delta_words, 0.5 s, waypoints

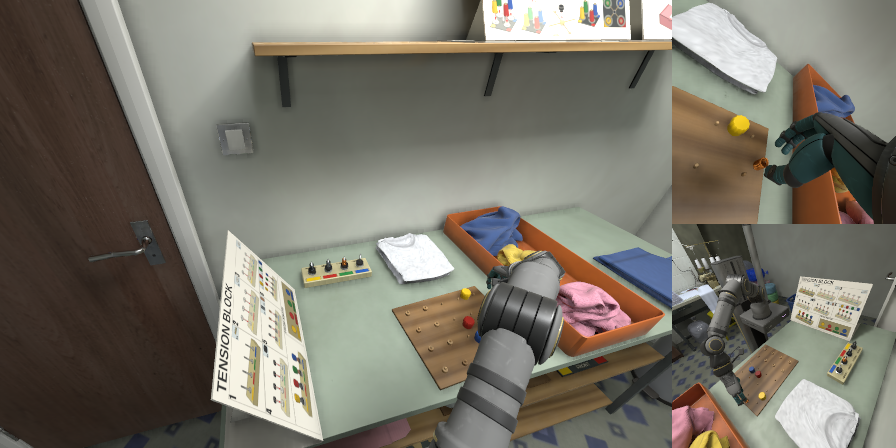R 460 615 567, 0 100 0, 15 0 99, 26, tips 13 20 105, 20 59 105, 5 59 106. Base. Camera 1482, 0 56 83, 100 0 0

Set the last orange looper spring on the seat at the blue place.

R left 1 down 43 away 1 close 1t499500500i500500500m500501500
